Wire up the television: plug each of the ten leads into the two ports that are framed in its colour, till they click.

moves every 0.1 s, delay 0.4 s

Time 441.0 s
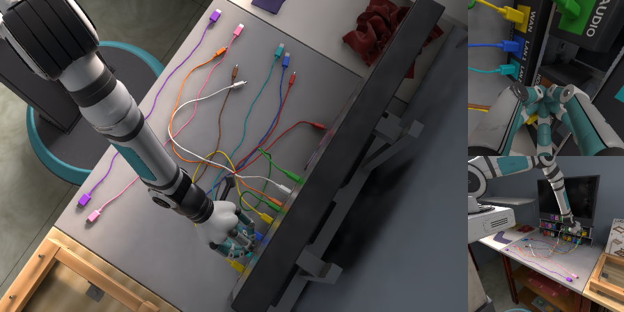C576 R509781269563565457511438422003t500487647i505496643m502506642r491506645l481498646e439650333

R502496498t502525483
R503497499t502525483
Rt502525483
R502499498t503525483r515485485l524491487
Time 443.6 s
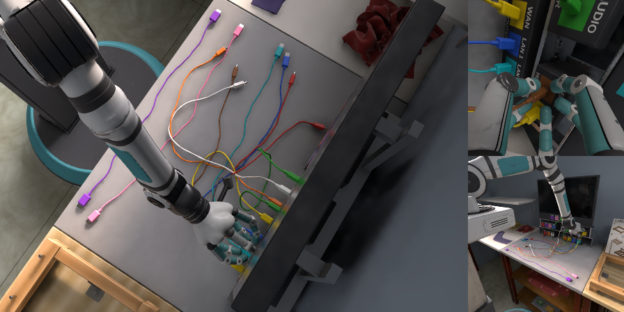C576 R508781268569556455505433426033t500475647i523493647m515520644r486519646l473492647e438655330

R493502504494499492500t500501500i498500500m499500499r501499500
R493502504495499493500t500505500i495501500m491488497r503496500l504501500
R495501503496499494500t500508500i492503500m488485496r505493500l507502500
R496501502t500510500i495502500m488485497r506492500l510503500
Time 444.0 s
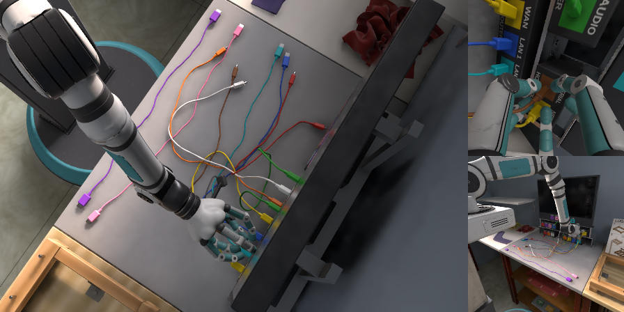C576 R507782269577542451497427432046t500475646i523493647m526534650r486520646l476492647e437661328

R498500502t500505500i494502500m490487498r503496500l505502500
Rt500504500m492489499r503496500l505502500
Rt500503498i494502497m497496497r503496497l506502497
Rt500506496i490503494m497495495r506492494l510503494
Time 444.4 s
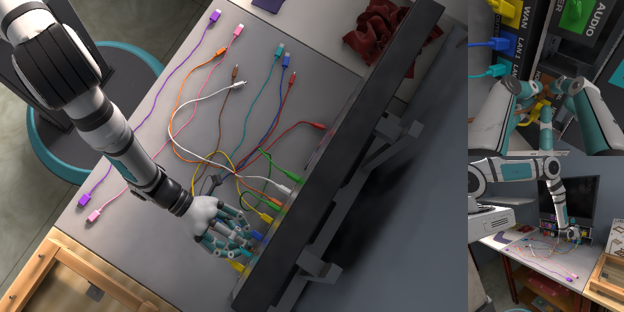C576 R505783271581531450491423437029t500481647i518494647m518524648r489516647l481494647e436666326

Rt500504497i494502496m499499497r503495496l507502495
Rt500506497i493502496m498497497r504494496l509502495
Ri493502496r504494497
R500499500t500506497i492502496m497496498r504493496l510503495
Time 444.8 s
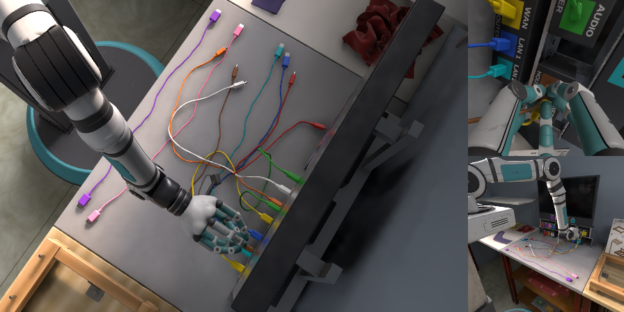C576 R504783271581531450491423437012t500487646i512496646m509513645r493510645l486496647e436666327

R501499499t500507496i492503495m497496497r505492495l510503494
Rt500508496i491503495m496495497l512503493
Ri490504493m496494496r506491493l513503492
Rt500509495i489504493m495494496r507490493l514503492
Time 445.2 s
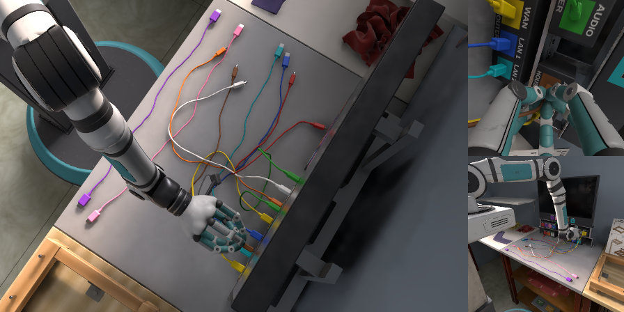C576 R504783271581531450491423437008t500488645i508497644m508511643r495508644l488497645e436666327

Rt500510494i488504492m495493495r508488492l515504490
R502500499
R504500498
R506499497
R508499495
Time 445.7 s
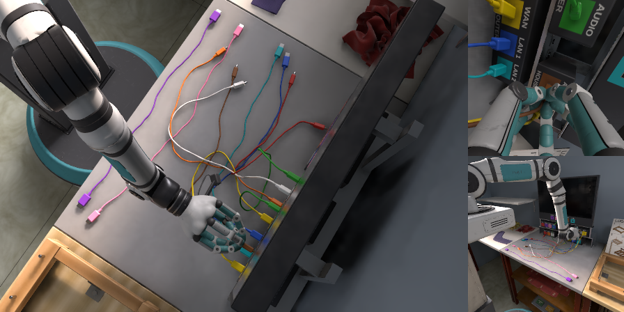C576 R504783271581531450490423437006t500489645i508497644m507510642r495508644l489497645e436666327

R510500494
R511500493
R513500492
R515500491
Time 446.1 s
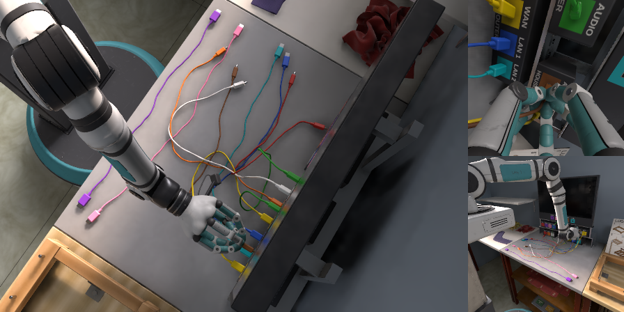C576 R504783271581531450490423437006t500489645i508497644m507509642r495508644l489497645e436666327

R515499491
R517499490
R519498489
R520498488
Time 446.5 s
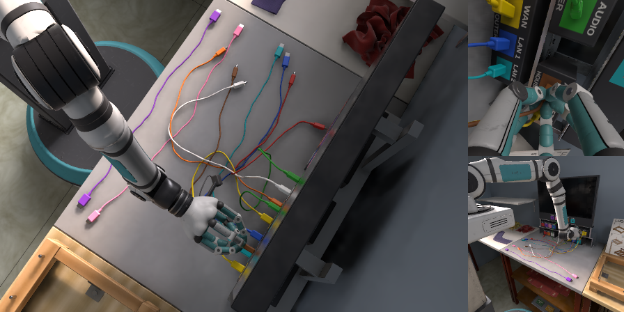C576 R505783270580532450490423436006t500489645i509497643m507509642r494508644l489497645e437667327

R502501499500500500500
hold
hold
hold
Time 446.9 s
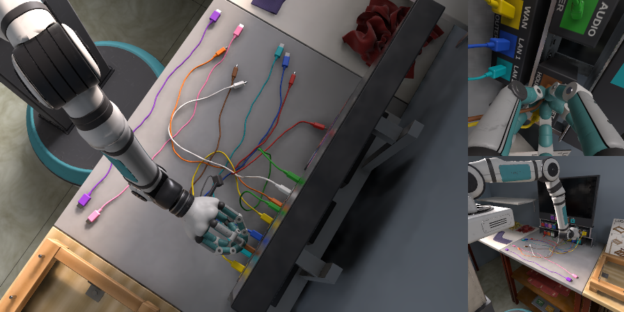C576 R505783270580532450491424436006t500487646i508496643m506508641r494507643l488496645e437667327

hold
hold
R502499499r508489492
R501499500501500502500t500506495i493503495m498498498r505494495l509503493
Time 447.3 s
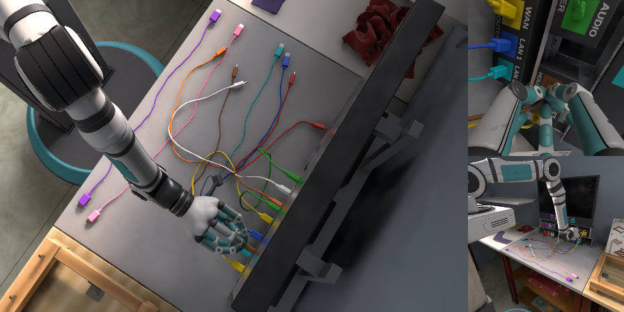C576 R505784270580532450490424436006t500488645i509497643m507508641r494508644l489496645e437667327

R498498501502500503500t500496499i505499500m503505502r497504500l498499498
R496497503502499503500t500488501i514496503m507511505r492511503l489496501
R492496505502499504500t500487502i515496504m507510505r491512503l487496502
R488493507503500505500r493509503
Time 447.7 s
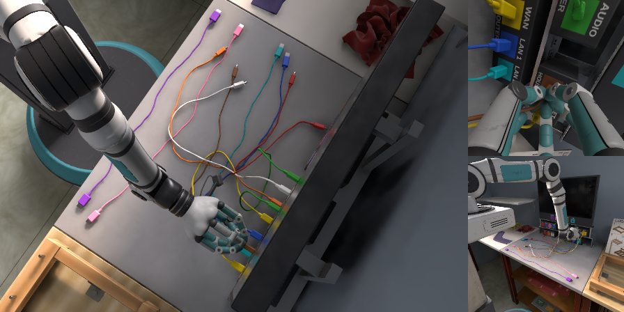C576 R505784270580533450491424436006t500488645i509497643m507509641r494508644l489496645e437666327

R486489508505500507500l495499501
R485485510506500509500t500499500
R483474514507500511500m501501500
R482466519507500512500t500501500
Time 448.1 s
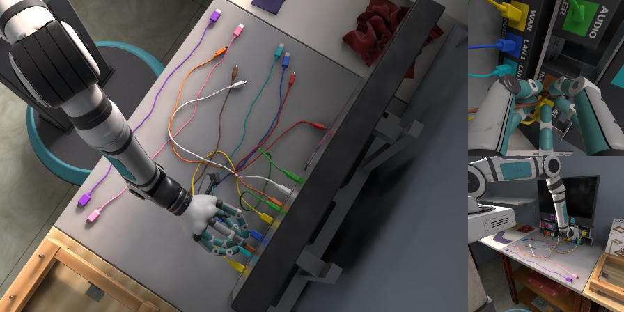C576 R502783272578539451496426433031t500475646i522493646m513519646r486519646l477493646e436660327

R481468530506499510500
R482477542505498508500
R483488548504498506500
R485496551502498503500t500499500i501499500m501501500r500501500
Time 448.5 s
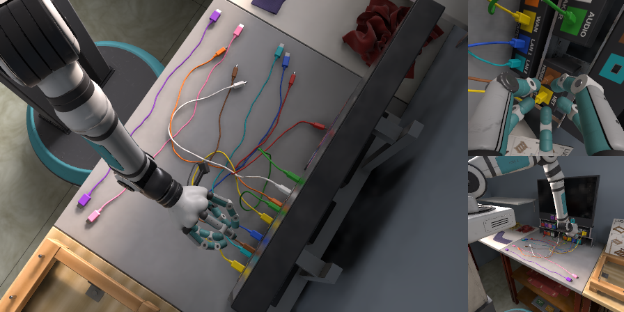C576 R495773278571555456507433426034t500474646i524493647m514520647r485520647l476492646e432641332

R489499553501498502500
R494499553501497502500
R501503552501497502500
R507507551501497501500
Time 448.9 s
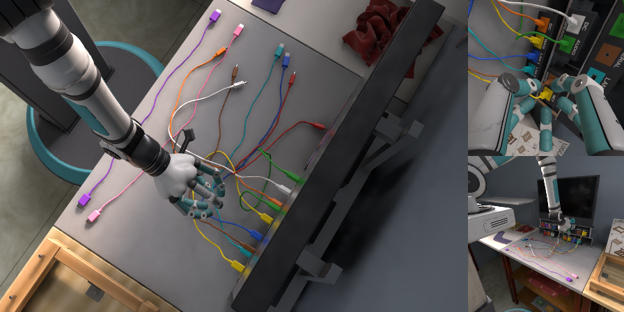C576 R487767298566564461514438423034t500475647i524492647m515521647r485520647l476492646e431628340

R514506550501497502500
R520504547502497502500
R528505543502497502500
R534507538501497502500
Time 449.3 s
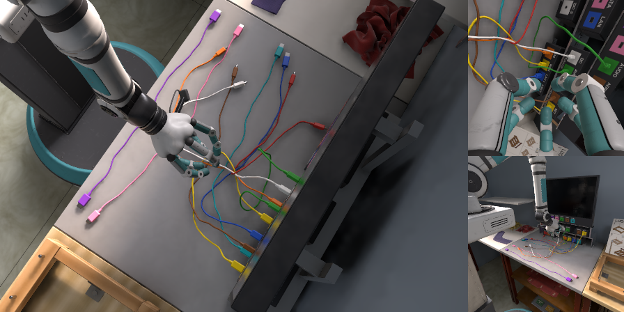C576 R487769321566566464519439423036t500474647i524492647m515521647r485521647l476492646e439626349

R540505531501497502500
R543502525501497501500
R547501518501497501500
R549502513501497502500
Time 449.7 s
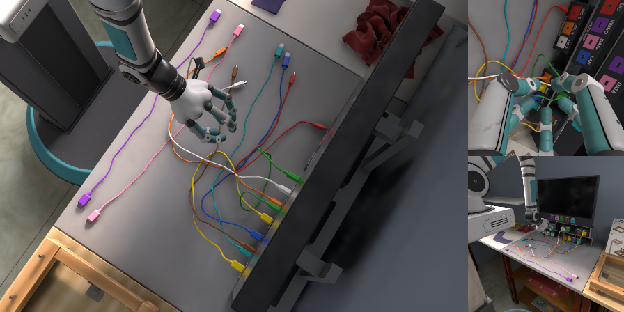C576 R499771340565569468524441423036t500474647i524492647m516521647r485521647l476492646e450627364

R550506508
R548513505501498501500
R540526503501498501500
R531536502
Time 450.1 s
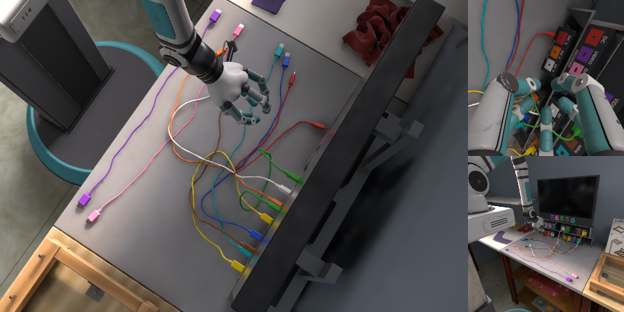C576 R520773349564571472529443423036t500474647i524492647m516521647r485521647l476492646e457629374

R523539501500499500500
R518536501
R513529501500499500500
R510521501
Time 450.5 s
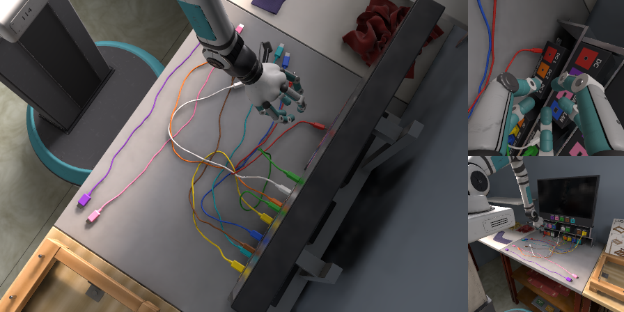C576 R538784351564572474532444423036t500474647i524492647m516521647r485521647l476492646e464643377

R506510500
R501502500
hold
hold
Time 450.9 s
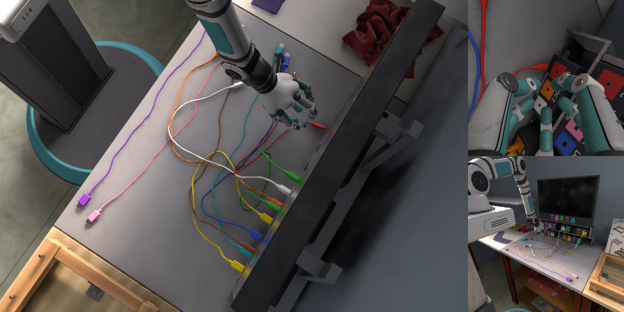C576 R546798352564573474533444424036t500474647i524492647m516521647r485521647l476492646e469657377

hold
hold
R498499499
hold
R498499499
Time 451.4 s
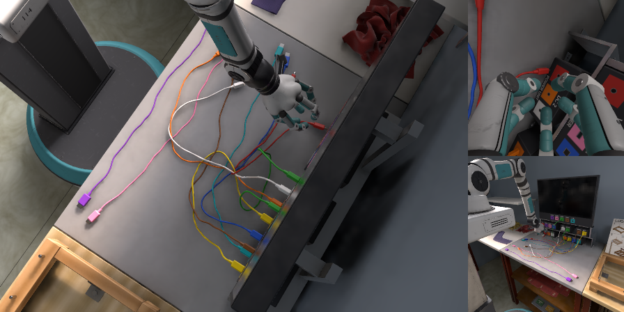C576 R546798352564573474533444424036t500474647i524492647m516521647r485521647l476492646e469658377

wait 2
R504506499499499497500t500499500i501500500m500501500r499501500l498499500
R510514498498498494500
R512517498498498493500t500499500
R512514498498498493500i501500500
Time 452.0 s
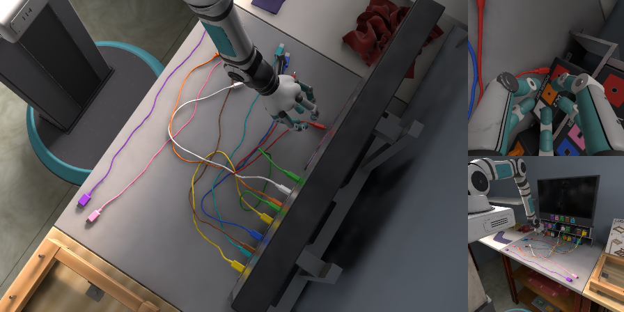C576 R546798351564573474533444424036t500474647i524492647m516521647r485521647l476492646e469658377

R511511498498498494500
R510509497499498496500
R509507497499499497500
R507505497t500502500i498501500m499498500r501498500l501500500
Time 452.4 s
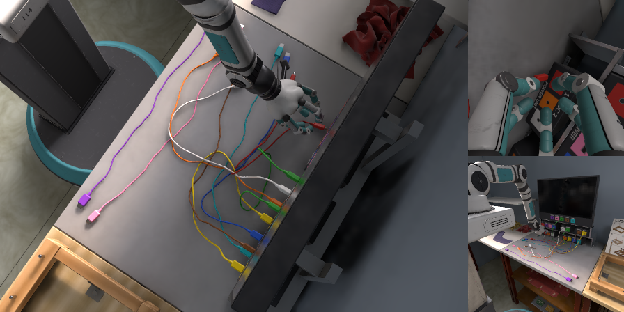C576 R551805351571566474530439426038t500473647i525492647m516522647r484522647l474492646e471669376

R504503498500500499500t500505500i495502500m497496500r503495500l504501500
R502501499i495502500
R500502499t500505500i494502500m497496500r503495500l504501500
R501501499t500505500i494502500m497495500r504495500l504502500
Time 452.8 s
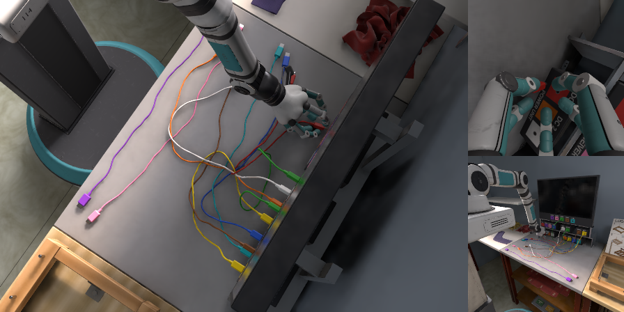C576 R556809350574562474528437428037t500473647i526492647m515522647r484522647l474492646e471676376

R500501499t500503500i494502500r504495500l499500500
Rt500499500i494502500m497495500r504495500l499499500
Ri494502499m497495499r504495499
Ri494502500m497495500r504495500
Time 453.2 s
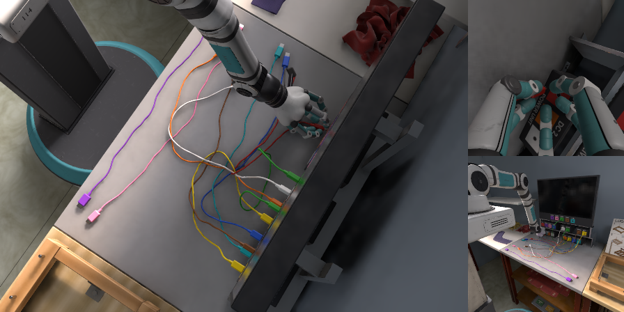C576 R557810349574562475528437428025t500479647i519494647m512517647r488516647l478494646e471677376

Rm497496500
Rt500502499i498500499m499499499r501499499l500499500
Rt500506497i494502495m496495495r504495495l506501497
Rt500510496i489504492m493491493r507490492l511502495
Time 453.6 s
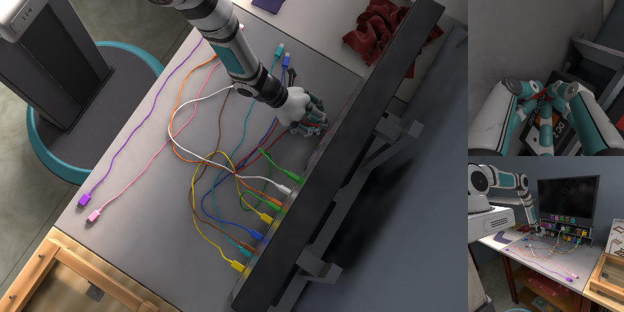C576 R557810349574562474528437428016t500478647i512496647m509512647r493510647l479494646e471677376

Rt500510495i487505491m492489492r508489491l514503493
Rt500504498i494504496m496494496r505496496l508499497
Ri497504498m497496497r504499498l506498498
Rt500504498i496504497m496495496r505498497l507499497
